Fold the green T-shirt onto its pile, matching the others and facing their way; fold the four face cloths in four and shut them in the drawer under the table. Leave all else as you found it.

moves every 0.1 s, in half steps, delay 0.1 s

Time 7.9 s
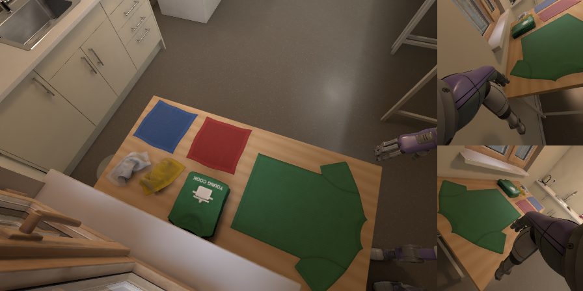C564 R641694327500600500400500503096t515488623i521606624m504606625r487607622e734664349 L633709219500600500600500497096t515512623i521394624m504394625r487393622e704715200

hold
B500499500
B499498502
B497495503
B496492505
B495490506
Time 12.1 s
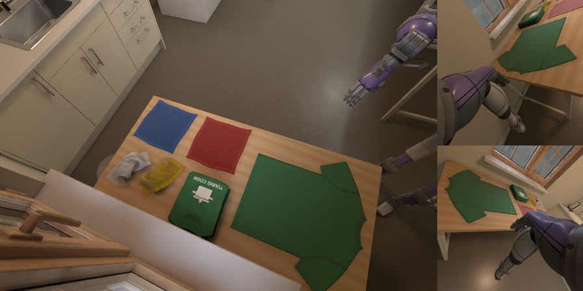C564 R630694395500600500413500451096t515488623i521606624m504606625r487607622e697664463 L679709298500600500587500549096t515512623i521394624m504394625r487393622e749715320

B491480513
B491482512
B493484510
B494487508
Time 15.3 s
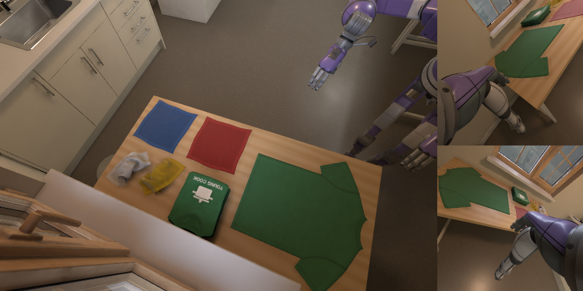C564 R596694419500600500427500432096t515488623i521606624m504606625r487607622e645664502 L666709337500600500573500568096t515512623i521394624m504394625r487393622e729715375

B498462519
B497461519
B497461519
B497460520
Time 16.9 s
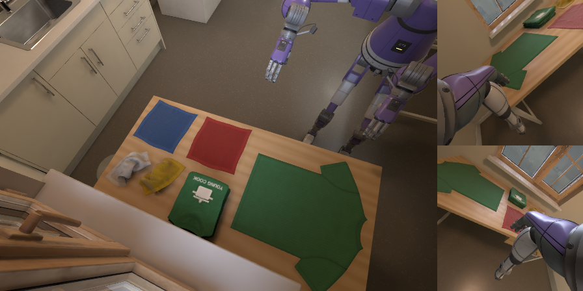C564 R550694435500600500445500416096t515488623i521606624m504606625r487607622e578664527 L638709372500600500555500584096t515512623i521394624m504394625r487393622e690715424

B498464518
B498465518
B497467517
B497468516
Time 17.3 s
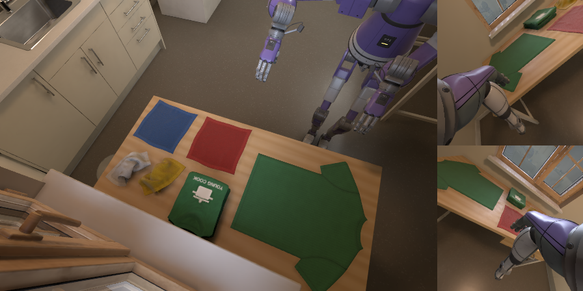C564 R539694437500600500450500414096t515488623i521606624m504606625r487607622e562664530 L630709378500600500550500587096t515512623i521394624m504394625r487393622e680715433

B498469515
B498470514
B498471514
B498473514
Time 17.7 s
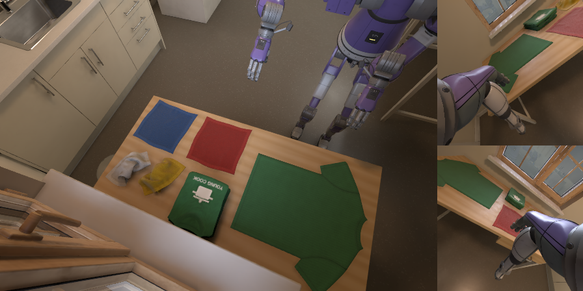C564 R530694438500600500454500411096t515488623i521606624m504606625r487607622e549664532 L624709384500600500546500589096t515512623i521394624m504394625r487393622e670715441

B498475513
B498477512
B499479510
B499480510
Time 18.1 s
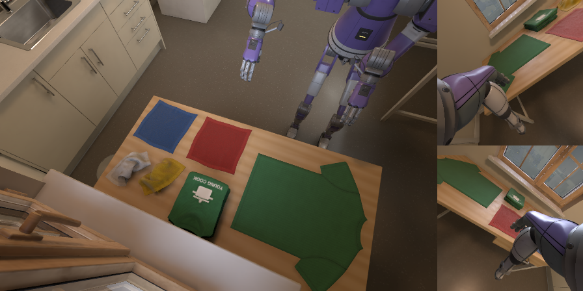C564 R523694439500600500457500410096t515488623i521606624m504606625r487607622e538664533 L618709388500600500543500590096t515512623i521394624m504394625r487393622e663715446

B499482509
B498484508
B498486507
B499488506
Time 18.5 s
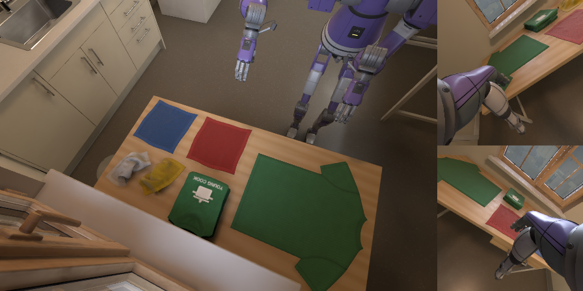C564 R518694439500600500459500409096t515488623i521606624m504606625r487607622e532664534 L615709391500600500541500591096t515512623i521394624m504394625r487393622e659715449

B500490505
B500492504
B499494503
B499496502
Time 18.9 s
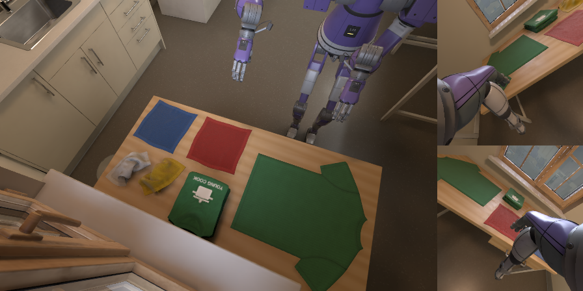C564 R514694439500600500461500408096t515488623i521606624m504606625r487607622e528664534 L612709392500600500539500592096t515512623i521394624m504394625r487393622e655715452

hold
hold
hold
hold
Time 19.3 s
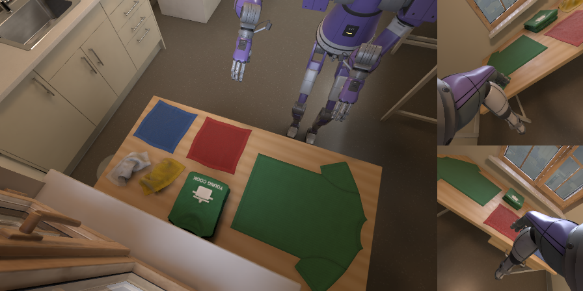C564 R514694439500600500461500408096t515488623i521606624m504606625r487607622e527664534 L612709393500600500539500592096t515512623i521394624m504394625r487393622e655715452

hold
hold
R500496500 L500496500
Re499514496 Le489510488
Re497524494 Le480520481
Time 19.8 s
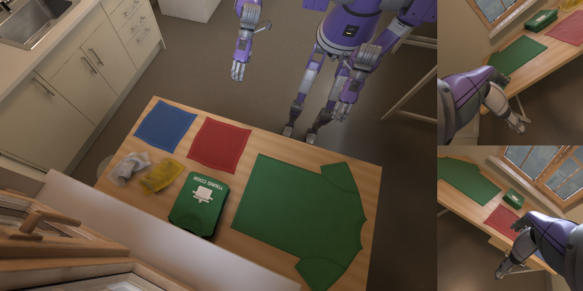C564 R514693439500600500461500408096t515488623i521606624m504606625r487607622e527665534 L612708393500600500539500592096t515512623i521394624m504394625r487393622e654715451

R500502500e495530491 L500502500e477526479
R500498500e495524491 Le479522479
R500500500e497518494 L500500500e484516486
Le491506495
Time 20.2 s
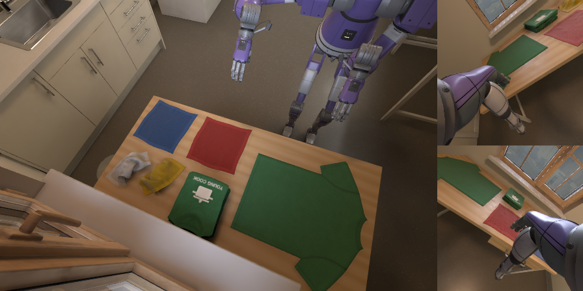C564 R514694439500600500461500408096t515488623i521606624m504606625r487607622e526670533 L612709393500600500539500592096t515512623i521394624m504394625r487393622e650720448

hold
hold
hold
hold
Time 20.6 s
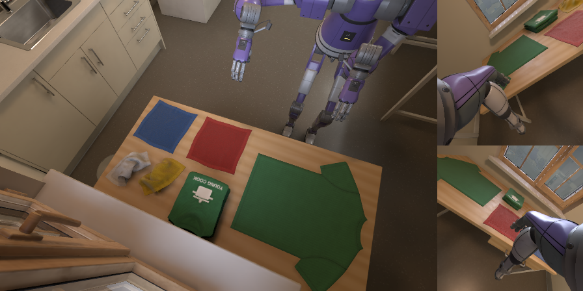C564 R514694439500600500461500408096t515488623i521606624m504606625r487607622e526671532 L612709393500600500539500592096t515512623i521394624m504394625r487393622e649720447

hold
B506500500
B517499499
B530498499
B543498498
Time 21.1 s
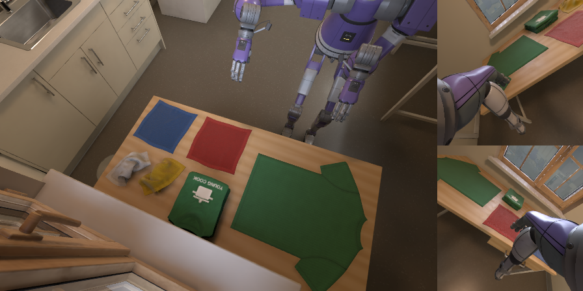C564 R513693438500600500461499408096t515488623i521606624m504606625r487607622e524671530 L611708391500600500539500592096t515512623i521394624m504394625r487393622e648720445

B552497498
B558497498
B561496498
B564496497
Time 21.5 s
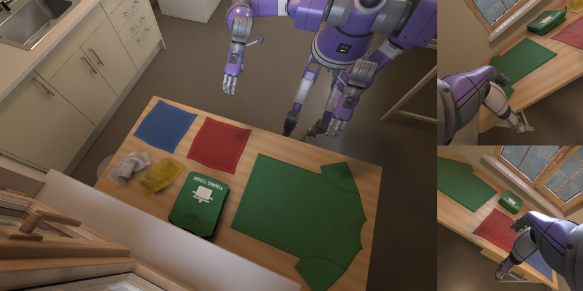C564 R501694416500600500460500408096t515488623i521606624m504606625r487607622e512671505 L599709368500600500539500592096t515512623i521394624m504394625r487393622e635720419

B560497498
B554497498
B548497498
B537498498
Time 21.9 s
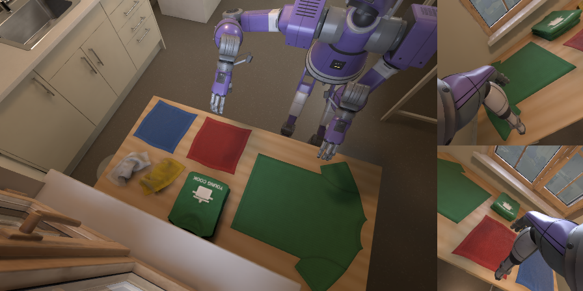C564 R490694395500600500460500408096t515488623i521606624m504606625r487607622e504670489 L588709348500600500540500592096t515512623i521394624m504394625r487393622e626720402

B524499499
B511499500
hold
hold
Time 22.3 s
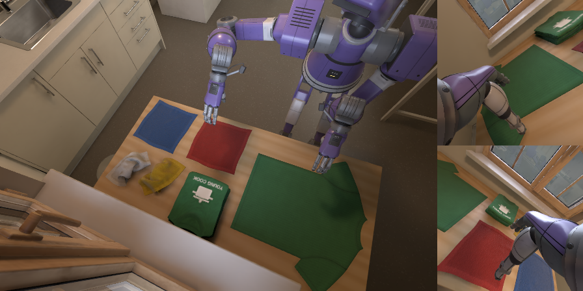C564 R485694385500600500460500409096t515488623i521606624m504606625r487607622e498670478 L582709337500600500540500592096t515512623i521394624m504394625r487393622e621720391

hold
hold
hold
hold
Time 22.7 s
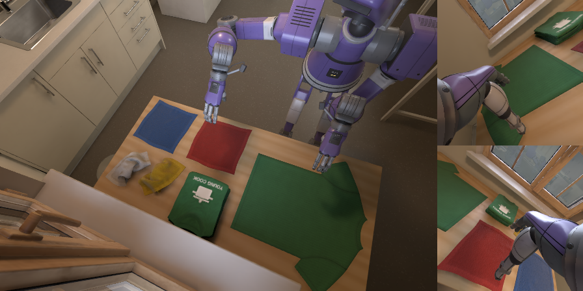C564 R485694386500600500460500409096t515488623i521606624m504606625r487607622e498671479 L582709338500600500540500592096t515512623i521394624m504394625r487393622e621720392

hold
R514510490t500504501i500497501m500496500r500496500 L510506499500502500500t500497501i500503501m500504500r500504500
R527522478t500509501i500491501m500491500r500491500 L523510497500506500500t500491501i500509501m500510500r500510500e525510495
R534526472t500511501i500489501m500488500r500488500 L529512496500506500500t500488501i500511501m500512500r500512500e536512491
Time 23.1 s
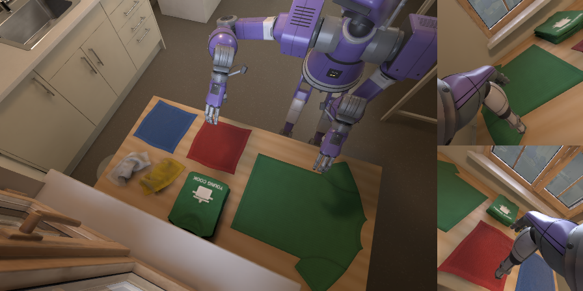C564 R488696383500600500460500409094t515493624i521601626m504602625r488602622e497669478 L584710338500600500542500591094t515508624i521399625m504398625r488398622e623721392

R536524475t500513500i500488500m500488500r500488500 L527512494500506500500t500488500i500512500m500512500r500512500e538512489
R534524474t500512500i500489500m500488500r500488500 L525512495500506500500t500489500i500511500m500512500r500512500e540512487
R532526474t500512500i500489500m500488500r500488500 L525514497500506500500t500488500i500511500m500512500r500512500e545512484
R532524474t500513500i500489500m500488500r500488500 L527514496500506500500t500487500i500511500m500512500r500512500e549510483
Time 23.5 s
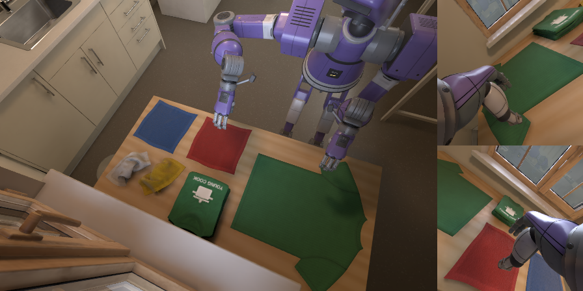C564 R495701378500600500460500409062t515508624i521586626m504586625r488586622e494662474 L590713337500600500546500589063t515493624i521414626m504415625r488414622e632724389

R534524474t500512500i500489500m500488500r500488500 L527512496500506500500t500488500i500511500m500512500r500512500e551508481
R532524474t500510500i500488500m500488500r500489500 L527512496500506500500t500490500i500512500m500511500r500511500e553506481
R532526474t500503500i500497500m500498500r500495500 L527512496502506500500t500492500i500505500m500505500r500505500e555506481
R532524474t501517496i500490497m500495498r500497500 L527512498502506500500t500498500i500504500m500504500r500503500e555502483
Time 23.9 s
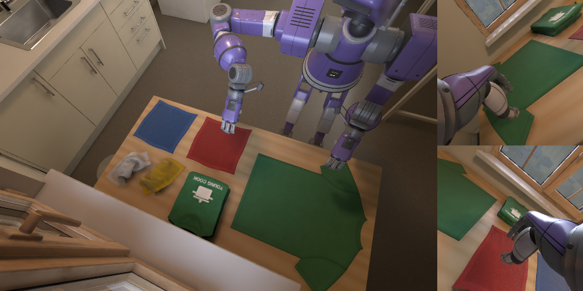C564 R502707372500600500460500409037t515520624i521573626m504573625r488572622e490648466 L596715336500600500550500586036t515479625i521428626m504428625r488428622e644725385

R534524474t500502500i500498500m500498500 L527514498500506500500t500501500m500501500e557502486
R534524474t500507498i500494499m500496499 L527514496500508500500t500494499i500506499m500503499e560500486
R534524474t502518494i500487497m500493498r500499500 L527512496500506500500t500498500i500501500m500501500e558496488
R532524474t500496501i500502501m500500501 L525510495500506500500t500494499i500503499m500502500e549496499
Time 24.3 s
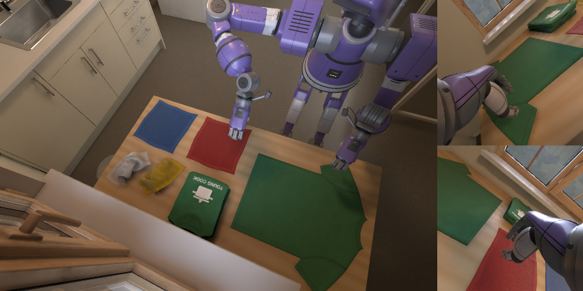C564 R510712367500600500460500408018t516533622i521564624m504568624r488571622e489635453 L602718335500600500555500584029t515476624i521432625m504430625r488429622e656725382

R532526474 L527514498500506500500t500501500i500498500m500499500e537500509
R532524474 L527514498500506500500m500499500e532502515
R532524474m500501500 L525512495500506500500
R534524474 L525512495500506500500
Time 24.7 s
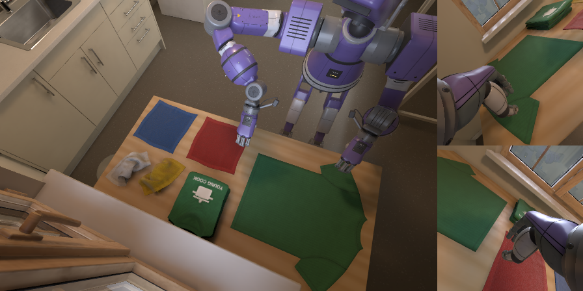C564 R517718361500600500460500408032t515524624i521570626m504570626r488571622e489632438 L607721334500600500559500581031t515476624i521430625m504430625r488429622e664725384

R532526474 L527514496502506500500
R532526474 L527512496500506500500
R530524476 L525514497500506500500
R525532481 L520526503
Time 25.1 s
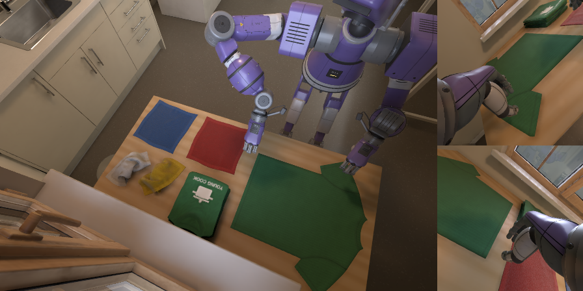C564 R524723355500600500460500408032t515523624i521570626m504570625r488571622e491633425 L613724334500600500562500578031t515476624i521430625m504430625r488429622e671725387

R518540488 L517538508
R513542492 L514544512
R513542492 L513542510
R513542492 L513542510
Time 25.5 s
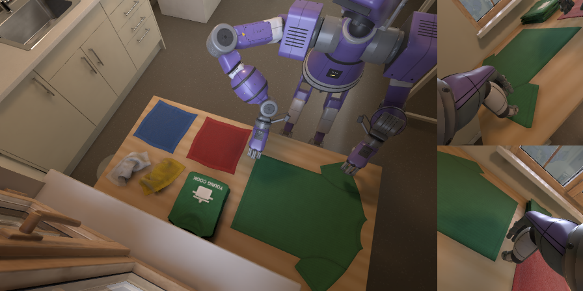C564 R527732353500600500460500408032t515523624i521570626m504570625r488571622e492639417 L616732336500600500563500578031t515476624i521430625m504430625r488429622e677725397

R513542492 L515544510
R513544492 L515544510
R513540492 L513540510
R507524495 L507524507
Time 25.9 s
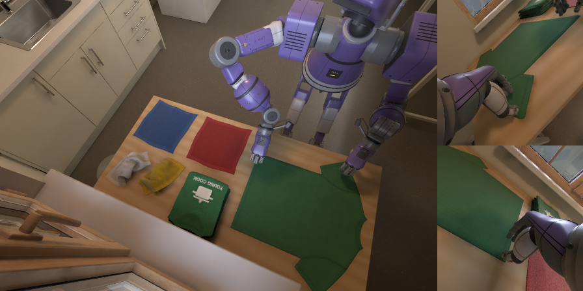C564 R530741351500600500460500408032t515523624i521570626m504570625r488571622e494645410 L619741338500600500562500578031t515476624i521430625m504430625r488429622e681723405

hold
R500500500
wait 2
R500508500 L500508500
R500516500 L500516500
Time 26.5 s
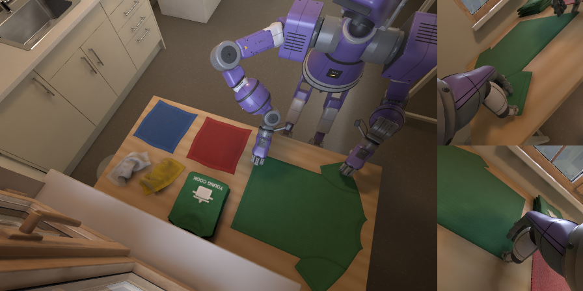C564 R531743351500600500460500408032t515523624i521570626m504570625r488571622e495647410 L620743338500600500562500578031t515476624i521430625m504430625r488429622e682723406

R500518500 L500520500
R500518500 L500518500
R500518500 L500518500
R500522502i500501500 L500522500
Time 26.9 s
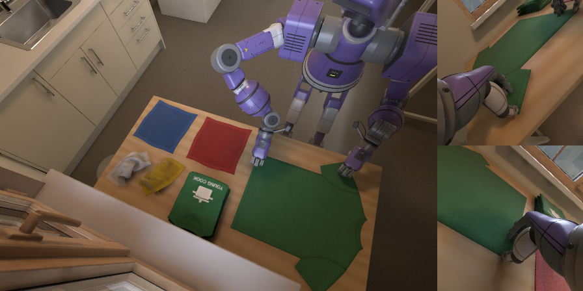C564 R531745351500600499460499408031t515523624i521569625m504569625r488571622e495649409 L620746338500600500563500578031t515476624i521430625m504430625r488429622e682723408

R500524502 L500522500
Rm500502501 Lr500502500
Lt501495499i500502500m500501500r500505500
Ri501502500 Lt501489498i500505499m500502500r500505500
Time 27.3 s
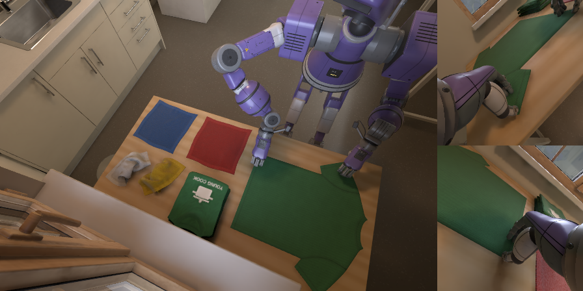C564 R531746351500600499460499408032t514522624i520569625m504569625r488571622e495649409 L619746338500600499562501578031t515477624i521431625m504430624r488430622e682723408

Rt501501500 L500522500t501484497i500508499m500504500
R499526504t501501501i501502501 L500524500
R499528504t501504500i500500501m500500501r500496500 L502526502t501495499i500504500r500502500
Rt501510499i500496500m500498500r500495500 Lt500502501m500501501r500503500
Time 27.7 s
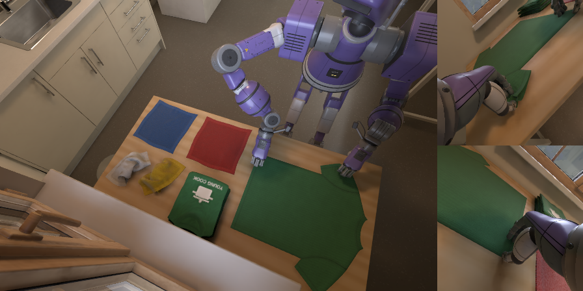C564 R531746351500600499460499408032t514522624i521569625m504569625r488571622e495649409 L619746337499600498562502578012t516462621i521436624m504434624r488434622e682723408

Rt502516496i500493498m500496499r500495500 Lt500505502i500501501r500503500
Rt502514498i500494499 Lt499506502i500500501m500500501
Rt501506499i500497500m500499500r500498500 Lt499506502r500502500
R501524508t500501501i500498501m500500502r500498500 L505524505t500504502i500500501m500500501
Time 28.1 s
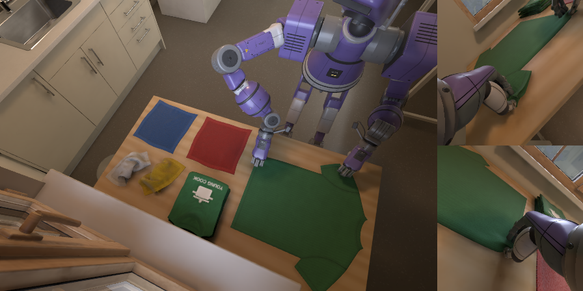C564 R531746350499600498460498408014t516535622i520565623m504565623r488565622e495650409 L619746337498600498562503578012t516464622i521436624m504435624r488437622e682723409

R499516508t501513496i500491498m500496500r500498500 L504516503t501491497i500508498m500504499
R499506506t504527487i500482494m500491497r500498500 L504506503t503476490i500517495m500509498r500501500
R499504504t504531483i500478492m501489497r500497500 L502504500t505467482i499522491m500512496r500501500
Ri499482493m501491498r500497500 Li499518492m500509497r500502500
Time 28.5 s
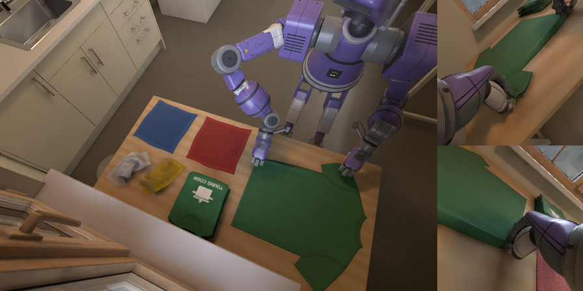C564 R530746350500600499460499408000t517545619i521559622m504560622r488563622e495649409 L619746338500600499562501578000t516455620i521442623m504441622r488439622e682723408

Ri498481493m500492498r500496500 Lt504474484i499520492m501508497r500503500
R500504502t504523487i498480492m500491497r500496500 L502504500t505473484i500521492r500503500
Rt505524486i499478491m500490496r500496500 Lm501509497r500503500
Rt504525486m501490497r500496500 Lt506471483i501523491m500510497r500503500
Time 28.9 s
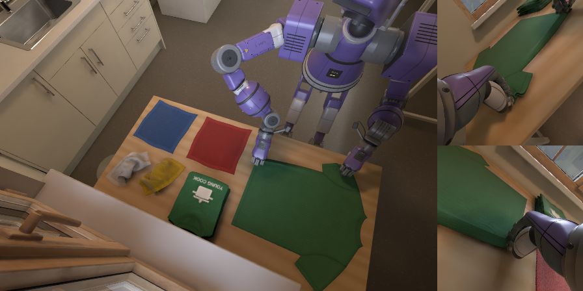C564 R531746350500600499460499408000t517549618i526557623m504556623r488558622e495649409 L619746338500600500562500578000t516454620i521442624m505443623r488442622e682723407

Rt504525485i493480491m501490496r500496500 Li497522490m500511496r500503500
Ri495478490m501489496 Lt505471482i496523489m500512495r500503500
Rt504525484r500498500 Lt506470482i498524489r500503500
Rt505526484i495477489m501488495r500498500
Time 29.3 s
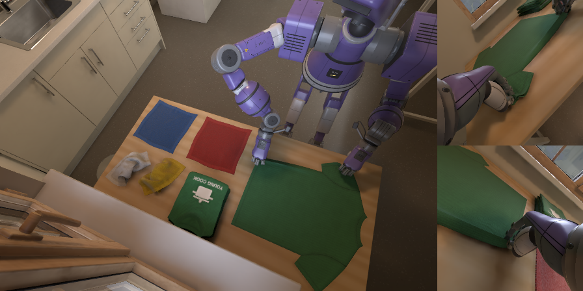C564 R531746350500600499460499408000t515550618i523557624m504556624r488553622e495649409 L619746338500600500563500578000t515453620i521443624m503444624r488446622e682723407

Ri498476489 Lt506470481m502512495
Ri498475488 Lt506469481i498525488r500501500
Rt506527483m500487494 Lt506469480r500501500
Rr500499500 Lm501513494r500501500
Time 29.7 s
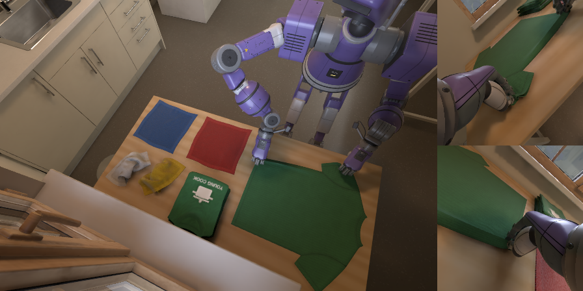C564 R530746350500600499460499408000t515549619i522557625m505556624r488552622e495649409 L619746338500600500562500578000t515453621i522443625m504444625r488448622e682723407

Lt506468480r500501500
hold
Ri497474488
Li497526487r500501500
R498500500504502499500t506528482 L498490498502500498500t505468479
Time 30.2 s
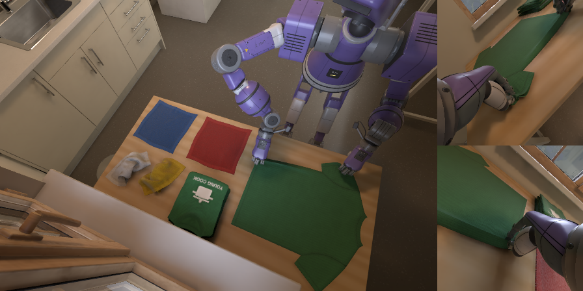C564 R531745350500600499460499408000t514549619i522557625m502554624r488551622e495649409 L619746338500600499562500578000t516453621i522443625m506444625r488449622e682723407

R498486498508502497500i497474487m503488494r500499500 L497464495506498497500
R497478494511500495500t507529482 L496446487507494495500
R497476492511500495500i497473487 L492442483507494495500m499514493
R495478491511500495500m500486493 L489448476507494495500e455506433
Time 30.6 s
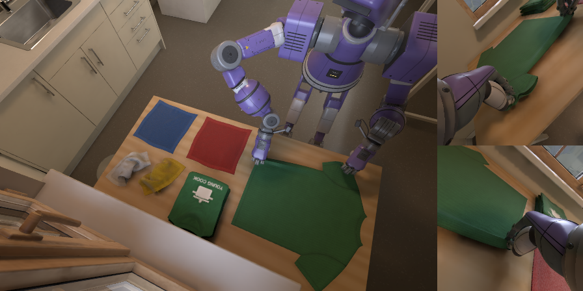C564 R530742350502600505459506409000t515550620i523557626m505555625r488550622e495645408 L619738336503600503560496580000t516453621i522443625m506444625r488450622e679724401

R493478489511500495500r500499500 L486450470507492495500
R494480487511500495500t506530481i496472486 L483454463507492495500t506467479
R494482487511500495500m502486493 L481458459507494495500i497527487r500501500
R492484485511500495500r500499500e507484493 L480462453507494495500
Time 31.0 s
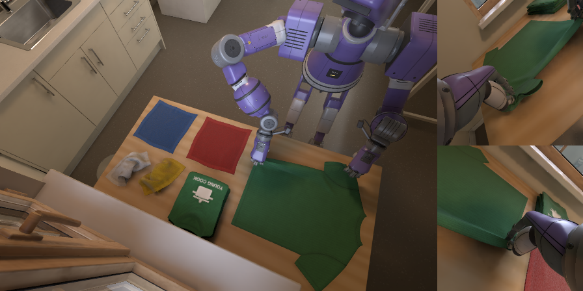C564 R529737347506599514460515410000t515550620i523558626m503555626r488549622e498637406 L615726328506599509555489583000t515453621i522443626m503446624r488450622e667724381

R492484483511500493500t506530480e502490498 L477464448507494495500
R490486483511500495500m500485492e505492495 L475470444507494495500
R491488481511500495500e508496489 L474474442507492495500m502512494
R494492483508500497500e505500491 L482482457505494497500
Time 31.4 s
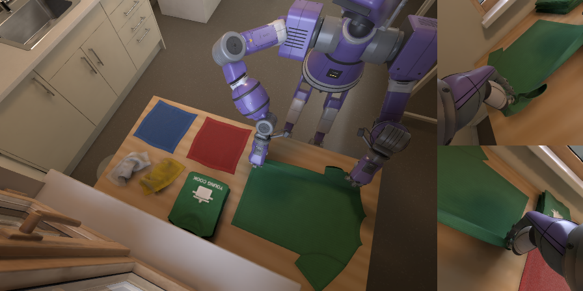C564 R527733343510597522460524411000t515550620i523558626m503554626r488548622e499635405 L610719316509598515550482585000t516453621i522443626m503447625r488451622e657718366

Re500502498 L492496483t506467478
hold
hold
L500502500
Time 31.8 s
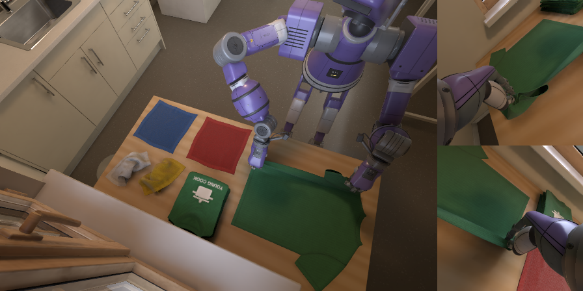C564 R527733343510597524461526412000t514550620i523557626m502554626r488548622e499635404 L609718314510598516549481585000t516453621i522443626m504446625r488451622e656716364

R500500500
hold
Re488524512
R500500500500500498500e478542525
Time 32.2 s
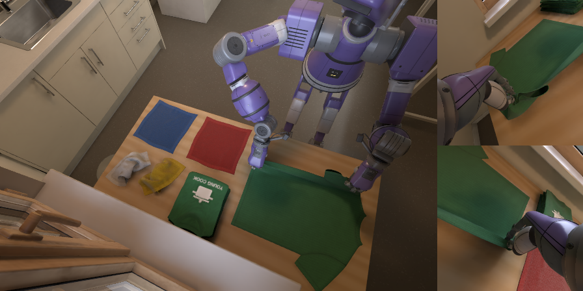C564 R527733343510597524461526412000t514550620i523557626m502554626r488548622e499635404 L609718314510598516549481585000t516453621i522443626m504446625r488451622e656716364

Re480546526
Re482546526
Re487550520
Re489548521
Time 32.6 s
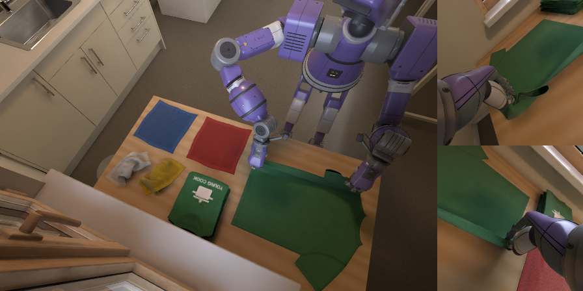C564 R527733343511596524461526412000t514550620i523557626m502554626r488548622e494648411 L609718314510598516549481585000t516453621i522443626m504446625r488451622e655717363

Re494534515
L500500500
hold
hold
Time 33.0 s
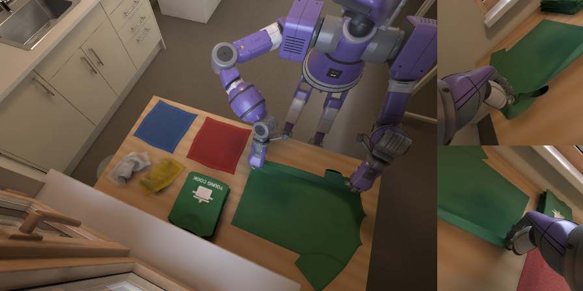C564 R527733343511597524461526412000t514550620i523557626m502554626r488548622e493652413 L609718314510598516549481585000t516453621i522443626m504446625r488451622e656717364

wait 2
R495494491498500502500 L489496474504496499500
R492490483e503486490 L477492446506494497500
R489492478502498498500e509480479 L471494433506494497500
R489498478508500497500e511482475 L473500436506494497500
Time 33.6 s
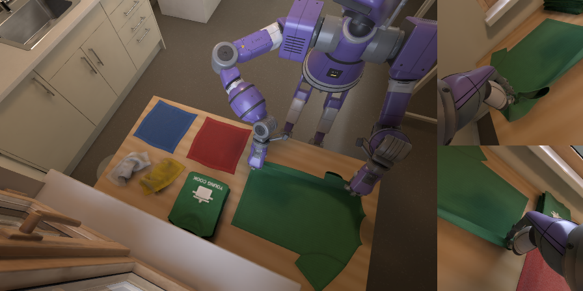C564 R526732341510597523461525411000t514550620i523557626m502554626r488548622e494651412 L607717309510598519547479586000t516453621i522443626m504447625r488451622e652714359

R491498479508500497500e511488475 L474506440506492497500e484462457
R491500481509500495500e513490476 L474512442506492497500e490460458
R490506483509500495500e513492476 L475518444506494497500
R491508481508500497500e516494472 L477522444505494497500
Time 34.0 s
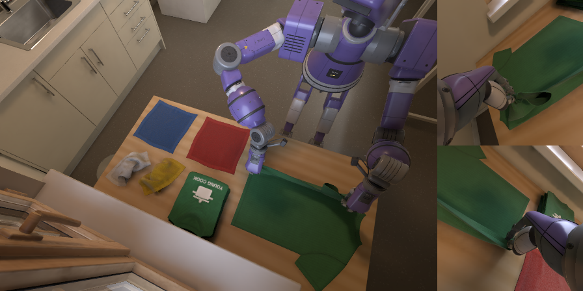C564 R524732336513595530462532413000t514550620i523557626m502554626r488548622e497647405 L601719294512596526541471586000t516453621i522443626m504447625r488451622e646703348

R492510483508500497500 L479530451505492497500
R492512485508500497500 L478534455506492497500e487468474
R494514487508500497500 L481538461506494497500e491468475
R496516487509498495500 L487542464506492499500e489472480
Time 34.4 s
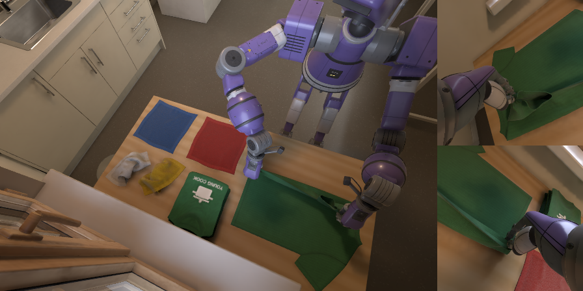C564 R522734333515592536463539416000t514550620i523557626m502554626r488548622e500649400 L596725283514594532536465587000t516453621i522443626m504447625r488451622e642696342

R495518489507500495500 L488546472506492499500e488474486
R495520493506500497500 L491548477506494497500e483478490
R497520495508500497500 L494552483506494497500m501513493e480484497
R498520500508500497500 L497550490506492499500
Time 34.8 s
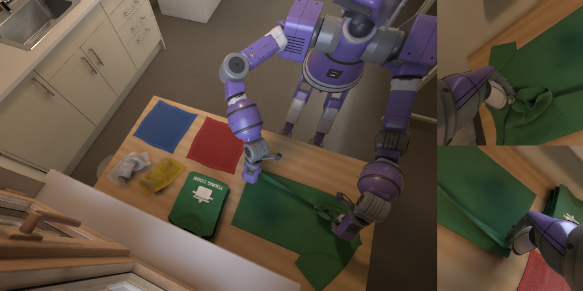C564 R521738331518589541465545418000t514550620i523557626m502554626r488548622e503652396 L594735278514591538531459586000t516453621i522443626m504447625r488451622e638691339

R498510500 L499528496
L500510500i497528486r500501500
Lm501506497
L500500500
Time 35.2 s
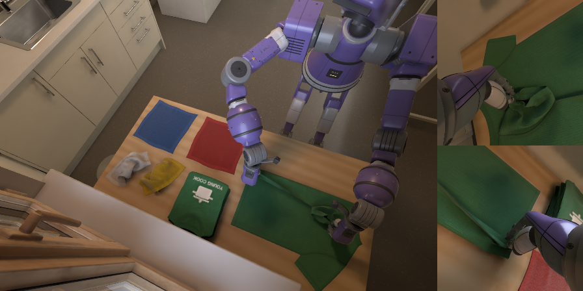C564 R521740331519588544465548419000t514550620i523557626m502554626r488548622e503653396 L593741277513591540528458586000t515452621i521443626m504453622r488451622e636690340

hold
hold
R500502498 L497502492
R498502498498500500500 L493504481
